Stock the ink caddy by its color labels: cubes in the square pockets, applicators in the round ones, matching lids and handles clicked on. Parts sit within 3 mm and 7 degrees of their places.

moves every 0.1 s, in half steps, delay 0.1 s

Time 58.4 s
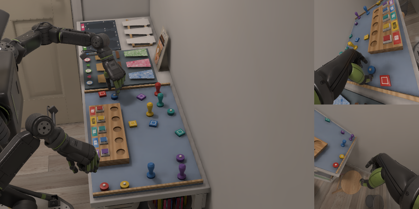C539 R447759486501600500600499503027t515518625i515576626m507544574r490540566l478539560e375745435 L457803647500600500438500578026t514481624i514425625m507457574r490460566l479461559e375761697

hold
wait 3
L501500497
hold
hold
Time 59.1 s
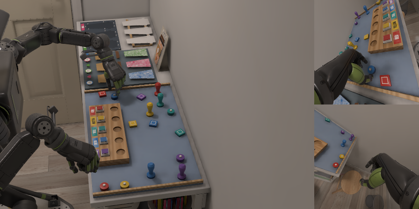C539 R447759486501600500600499503027t515518625i515576626m507544574r490540566l478539560e375744435 L457804647500600500438500578026t514481624i514425625m507457574r490460566l479461559e375761697

hold
L500506500497498499500
L502514499
L501520502
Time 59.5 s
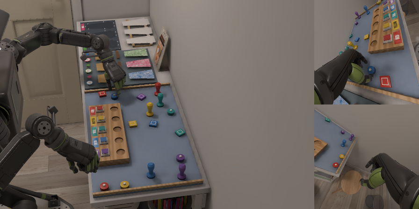C539 R447759486501600500600499503027t515518625i515576626m507544574r490540566l478539560e375744435 L457805647501600499437501578026t514481624i514425625m507457574r490460566l479461559e375761697

L500522500
L500518500
L500510500
hold
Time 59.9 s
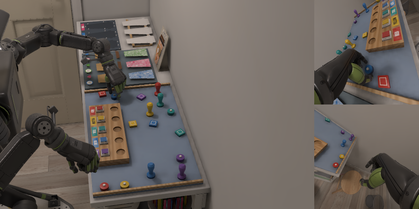C539 R447759486501600500600499503027t515518625i515576626m507544574r490540566l478539560e375745435 L457809647501600499437501578026t514481624i514425625m507457574r490460566l479461559e375763696

L500500500
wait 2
L498498501t501495500i501505500
Lt501489500i501511500
Lt500489500i500511500
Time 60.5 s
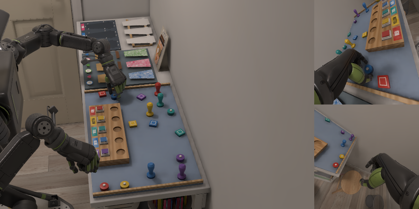C539 R447759486501600500600499503027t515518625i515576626m507544574r490540566l478539560e375745435 L457809647501600499437501578022t515479624i515427625m507457574r490460566l479461559e375763696

Lt500490500i500510500
Lt500498499i500503499
Lt501493497i502508497m500500498r500500498l500499498
Lt501488496i502513496m500500497r500500497
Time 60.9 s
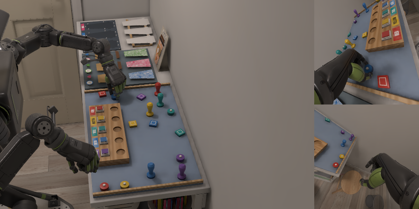C539 R447759486501600500600499503027t515518625i515576626m507544574r490540566l478539560e375744435 L457809647501600499437501578015t515475625i515432626m507457574r490460566l479461559e375763696

L500488500i502512497m500500497l501500497
L499472498t501486497i502513497m500500497r500500497l501500498
L500456489500498500500t501491498i501509498m500500497r500500497l501500498
L502448475500496500500t500495499i500505499m500500497l500500498
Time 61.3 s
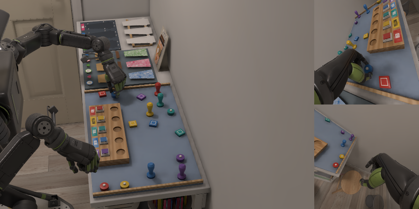C539 R447759486501600500600499503027t515518625i515576626m507544574r490540566l478539560e375745435 L457805646501600499437501578014t515474624i516433625m507457570r491460562l479461556e375762696

L507456442500490500500t501495499m500500497r500500497l500500498
L511472415500484500500m500500497r499499498l500499498
L511482401500480500500m500499498
L510486399500480500500e562504468
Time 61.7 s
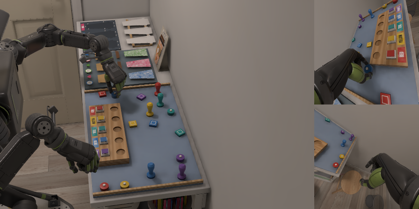C539 R447759486501600500600499502027t515518625i515576626m507544574r490540566l478539560e375744435 L459797632501600499430501572015t515475624i515433625m507457566r490460559l479460553e381762694

L510488399500480500500t500494499r500498499
L510488399500480500500
L509492400500480500500
L509492400500480500500
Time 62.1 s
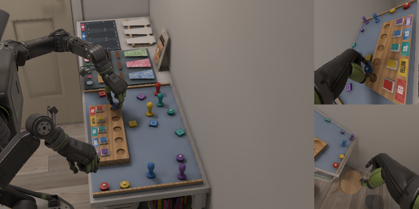C539 R447759486501600500600499503027t515518625i515576626m507544574r490540566l478539560e375744435 L462795610501600499420501560016t515475624i515433625m507456565r490458558l479460553e396763686

L510494399498480501500
L511494401498480501500
L511498401500480500500e566500416
L509500402500480500500
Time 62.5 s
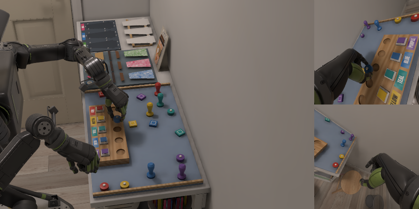C539 R447760486501600500600499502027t515518625i515576626m507544574r490540566l478539560e375744435 L465794587500600499412500548016t515475624i515433625m507456565r490458558l479460553e412766670

L507506416500482500500
L506514434499486498500
L502520464
L498522490500498500500
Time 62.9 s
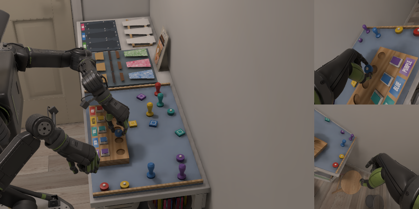C539 R448760486501600500600499503027t515518625i515576626m507544574r490540566l478539560e375744435 L467797570500600499407500537016t515475624i515433625m507456565r490458558l479460553e422767653

L498514501
L498506501
L498502501
hold
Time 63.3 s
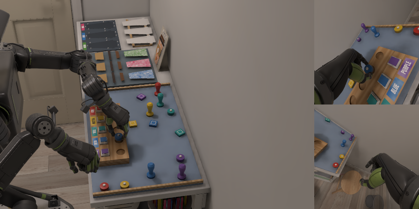C539 R447759486501600500600499503027t515518625i515576626m507544574r490540566l478539560e376744435 L467800570500600499407500536016t515475624i515433625m507456565r490458558l479460553e422769651

hold
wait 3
L497496503
hold
hold
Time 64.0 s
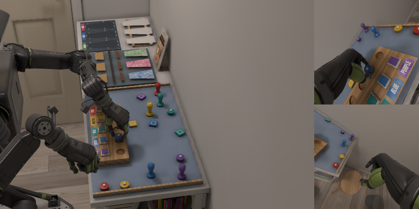C539 R447760486501600500600499503027t515518625i515576626m507544574r490540566l478539560e375744435 L467800570500600499407500536016t515475624i515433625m507456565r490458558l479460553e422769652

hold
L498502501
L500508500497498499500
L500508500
L499506503
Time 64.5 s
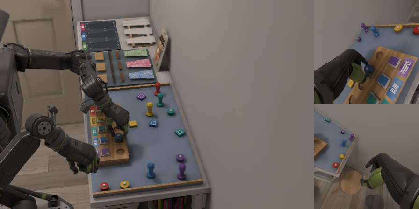C539 R447760486501600500600499503027t515518625i515576626m507544574r490540566l478539560e375744435 L467801569500600498407501536016t515475624i515433625m507456565r490458558l479460553e422769652

L499506503
L498506501
L498506501
L498504501
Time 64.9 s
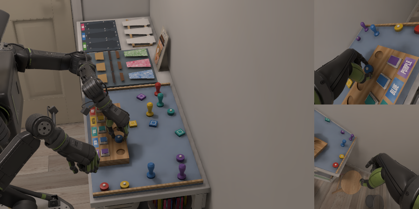C539 R447760486501600500600499503027t515518625i515576626m507544574r490540566l478539560e375744435 L467802570500600498407501536016t515475624i515433625m507456565r490458558l479460553e421770652

hold
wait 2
Lt500497500i500503500
L499496503t500501500i500501500
Lt500502500i500498500
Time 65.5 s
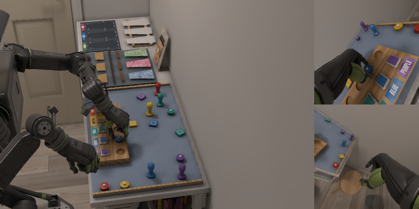C539 R447760486501600500600499503027t515518625i515576626m507544574r490540566l478539560e375744435 L467803569500600498407501536016t515475624i515433625m507456565r490458558l479460553e421771652

L499494503t500504500i500496500
L502484504t500506500i500493500m500500502r500500502l500500502
L507476510t500504500m500501505l500500503
L524476524500496500500m499500506r500503504
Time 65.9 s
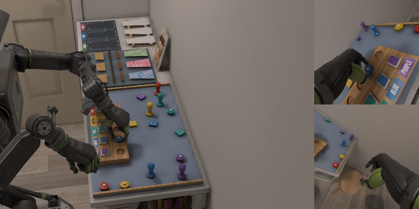C539 R447760486501600500600499503027t515518625i515576626m507544574r490540566l478539560e375744435 L467802570500600498407501536022t515479624i515428626m507456566r490458558l479460553e421770652

L543478542500494500500m499500506r500502504l500500503
L559482559500492500500r500501504e497478523
L569486568500490500500m500500502r500499503e495478524
L573490571500490500500m500500501r500500502l500500501
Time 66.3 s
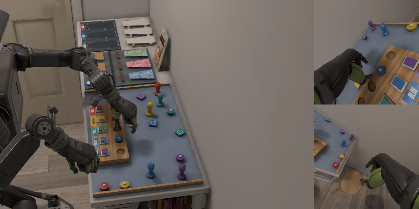C539 R447760486501600500600499503027t515518625i515576626m507544574r490540566l478539560e376744435 L476797578500600498405501532026t515481624i515425626m506456573r490460563l478460557e421766656

L573492571500490500500m500500501r500500502
L573494571500490500500l500501501
L573496571501490497500
L573498571501488497500
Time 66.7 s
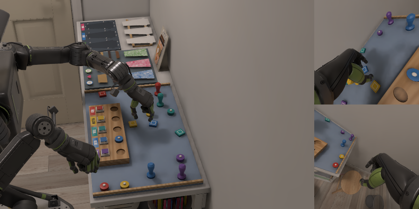C539 R448760486501600500600499503027t515518625i515576626m507544574r490540566l478539560e375744435 L494796596499600498403500524026t515481624i515425626m506456574r490460566l478460558e421763659

L571500572500488500500l501500501
L570504570499490498500
L569508568501490497500
L561516560501490497500
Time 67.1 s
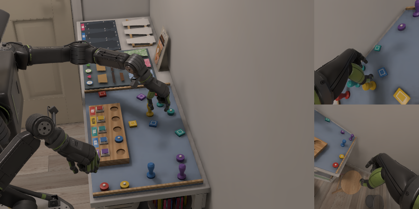C539 R448760486501600500600499503027t515518625i515576626m507544574r490540566l478539560e375744435 L510797611500600498401500516026t515481624i515425626m506456574r490460566l479460559e423761655

L550522548501492497500
L528524529
L510522513
L500514504
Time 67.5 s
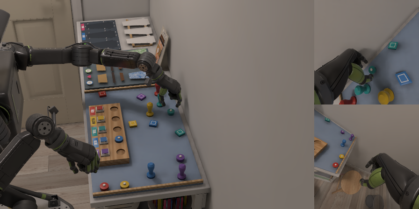C539 R448760486501600500600499503027t515518625i515576626m507544574r490540566l478539560e375744435 L519801620500600499401500511026t515481624i515425626m506456574r490460566l479460559e425761652

L499506503
hold
hold
hold
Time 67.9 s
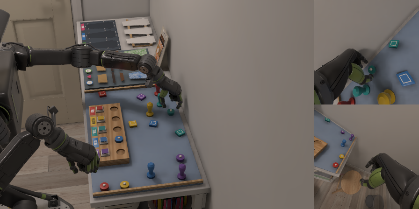C539 R447760486501600500600499503027t515518625i515576626m507544574r490540566l478539560e375744435 L520804620501600499401501511026t515481624i515425626m506456574r490460566l479460559e424762651

L498504501
L500512500502498499500e501498497
L500520500
L498522501
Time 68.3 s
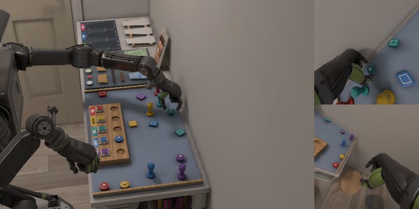C539 R448760486501600500600499503027t515518625i515576626m507544574r490540566l478539560e375744435 L520806620501600500401501510026t515481624i515425626m506456574r490460566l479460559e425762651

L496518502
L498510501
hold
hold
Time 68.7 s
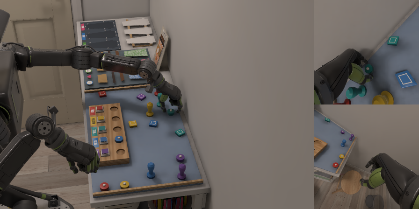C539 R448760486501600500600499503027t515518625i515576626m507544574r490540566l478539560e375744435 L520810620501600500401501510026t515481624i515425626m506456574r490460566l479460559e424763650

hold
Lt500488500i500513500
hold
Lt500489500i501513500
Lt501498499i501505498
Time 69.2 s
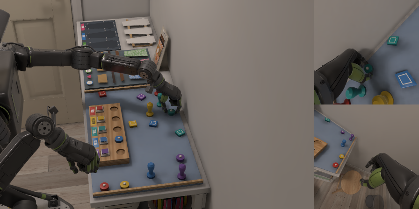C539 R448760486501600500600499503027t515518625i515576626m507544574r490540566l478539560e375744435 L520810620501600500401501510016t515475625i515432626m506456574r490460566l479460559e424763650

Lt501493498i502510497m500500499r500500498l500500499
Lt501487496i502514495m500500497r500500497l500500497
L496492502t502484496i502514496
L496478502t502483496i502515496m500500497r500500497l501500497
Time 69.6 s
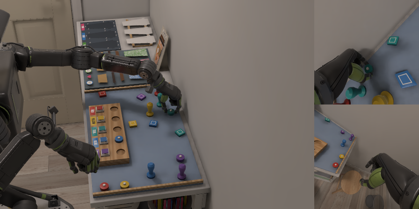C539 R448760486501600500600499503027t515518625i515576626m507544574r490540566l478539560e375744435 L520810620501600500401501510016t515476625i515434625m506456573r490460565l479460558e424763650

L496460500m500500497r500500497
L490442498t501484496m500500497l500500498
L472438486m500500497r500500497l500500498
L442450467
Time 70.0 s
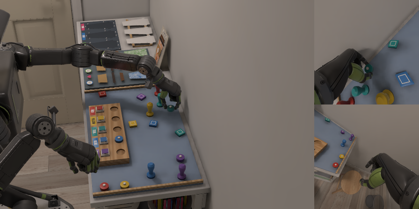C539 R448760486501600500600499503027t515518625i515576626m507544574r490540566l478539560e375744435 L519802619501600500401501510015t515475624i516434626m506456569r490460561l479460555e424760652

L419468455m500500497r500500497l500499498
L410480450e478502540
L408488449m500500497r499499498l500499498
L409490448
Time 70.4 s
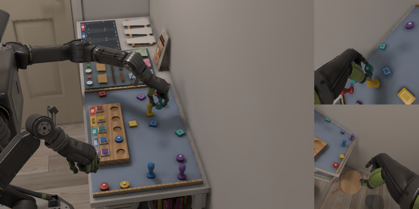C539 R447760486501600500600499503027t515518625i515576626m507544574r490540566l478539560e375744435 L504794610502600500401502510015t515475624i515434626m506456565r491460558l479459553e420760661

L409496446
L409498446m500499499r500499499l500499499
L409500448499502503500
L409504448
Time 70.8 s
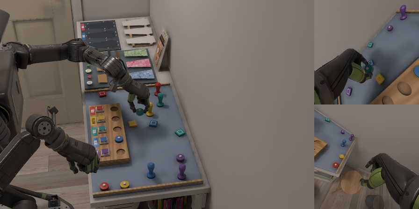C539 R448760486501600500600499503027t515518625i515576626m507544574r490540566l478539560e375744435 L485793598502600500401502510015t515475624i515434626m506456563r490459557l478459551e418763664

L416510452t502485496r500498499e503508492
L428516460e503512488
L450520472e501518488
L477526488e498516495
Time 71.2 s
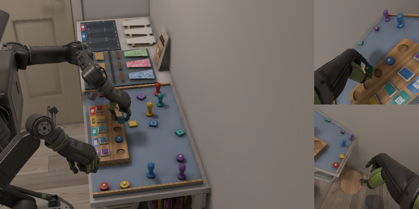C539 R447759486501600500600499503027t515518625i515576626m507544574r490540566l478539560e375744435 L467795588501600500401501511015t515475624i515434626m506455563r490457556l478458551e418765662

L493522499
L499510503498500501500
hold
hold
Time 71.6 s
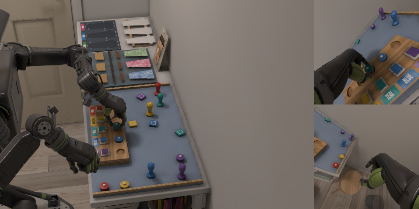C539 R448759486501600500600499503027t515518625i515576626m507544574r490540566l478539560e375744435 L464800586501600499401501511015t515475624i515434626m506455563r490457556l478458551e417768662

L498500501
hold
hold
hold
L500502500504500498500
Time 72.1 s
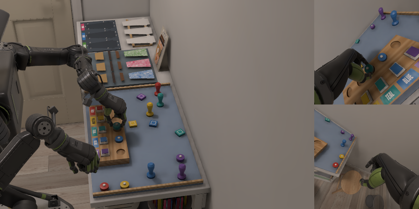C539 R447760486501600500600499503027t515518625i515576626m507544574r490540566l478539560e375744435 L464800586501600499401501511015t515475624i515434626m506455563r490457556l478458551e417768662

L500506500508498499500
L500506500
L498506501502500499500
L497508503
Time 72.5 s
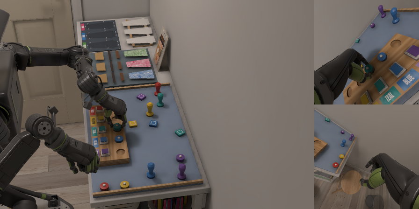C539 R447760486501600500600499503027t515518625i515576626m507544574r490540566l478539560e375744435 L465801586501600503401501510015t515475624i515434626m506455563r490457556l478458551e418768660

L497510503
L498508501
L500504500
hold
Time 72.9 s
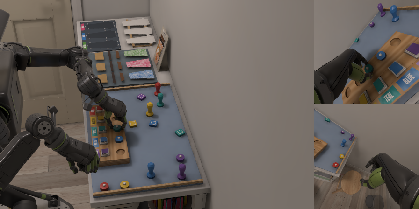C539 R447759486501600500600499503027t515518625i515576626m507544574r490540566l478539560e375744435 L464803586501600503401501510015t515475624i515434626m506455563r490457556l478458551e417769661

hold
hold
R506504508 Lt501492498i501507498
R512514517500498500500 L498498501t500499500i500501500
R520532526500496500500 Lt500502500i500498500
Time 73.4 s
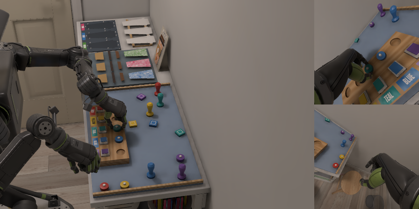C539 R448760487501600500600499503027t515518625i515576626m507544574r490540566l478539560e376744435 L464803586501600503401501510016t515475624i515433626m506455563r490457556l478458551e417769660

R525546533500494500500 L499494503t500504500i500496500
R527562543500494500500 L496484506t500507500i500491500m500501503r500501502l500501501
R528572549499494498500 L495474513500498500500m500500506r500504503l501503503
R523578553499492498500 L487466530500496500500t500503500i500496500m500500506r500501505l500501504
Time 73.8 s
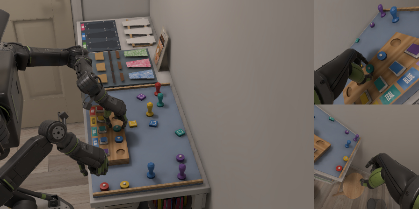C539 R454772495501600500600499507027t515518625i515576626m507544574r490540566l478539560e381743436 L464801586501600503401501510025t515481625i515427626m506456565r490458557l478459551e417769661

R515578554500492500500 L478462549500494500500m500500506r500501504l500501503
R509578555500494500500 L470458570500492500500t500499500m500501505r500499505l500501506
R504578555501494497500 L464456581498490501500m500501504r500501505
R498570549501494497500 L459456586498490501500e453472567
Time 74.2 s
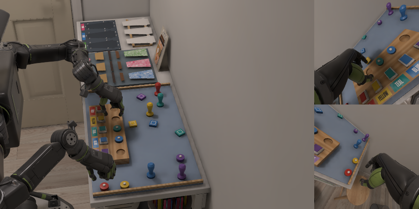C539 R458790506501600500599499512026t515518625i515576626m507544574r490540566l478539560e391744438 L459793598501600503400501505027t515482624i515424626m506456572r490459563l478461557e414765668

R494560540500494500500 L458458584500490500500r500500502e448466566
R494542527500496500500 L458458584500490500500m500500501r500500501e440472563
R496526515 L456458583498490501500e434474558
R497512508e510498502 L454460584498488501500
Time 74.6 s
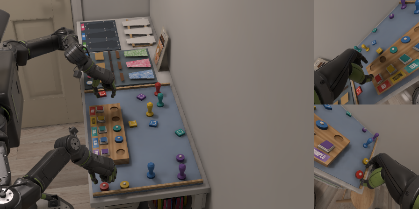C539 R457803514501600500599499516026t515518625i515576626m507544574r490540566l478539560e399747440 L450784617501600502400501497026t515482625i515424626m506457574r490460566l478461559e401759683

Re505494502 L456460585500488500500
R498498501 L456460583501490502500
L453462582499490503500
L453462582498490501500
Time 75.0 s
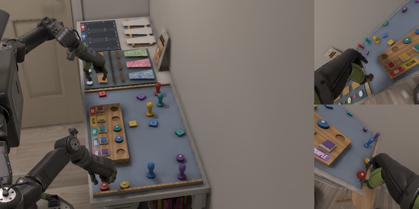C539 R457804514501600500599499516026t515518625i515576626m507544574r490540566l478539560e400746441 L440775635501600501401501489026t515482625i515424626m506457574r490460566l478461559e383753695

L451462583500490500500
L450464581500490500500
L450464581498488501500
R500498500 L450464581498488501500
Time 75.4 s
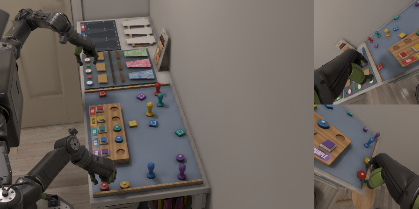C539 R457804514501600500599499516026t515518625i515576626m507544574r490540566l478539560e400746441 L429768653501600501402501481026t515482625i515424626m506457574r490460566l478461559e359746702

L450464579500490500500
L454468570500492500500
L463474560500492500500
L474484544498494501500
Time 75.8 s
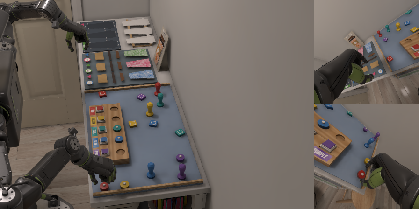C539 R457804514501600500599499516026t515518625i515576626m507544574r490540566l478539560e400746441 L419760669501600500403501474026t515482625i515424626m506457574r490460566l478461559e334739700

L482494528499496503500
L493498514e486502498
Le498504501
hold
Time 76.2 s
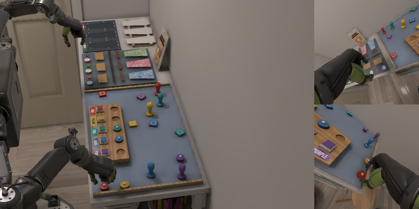C539 R457804514501600500599499516026t515518625i515576626m507544574r490540566l478539560e400746441 L415759675501600499404500471026t515482625i515424626m506457574r490460566l478461559e325737697

hold
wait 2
R502500499 L501500497
R503500497 L503500497
hold
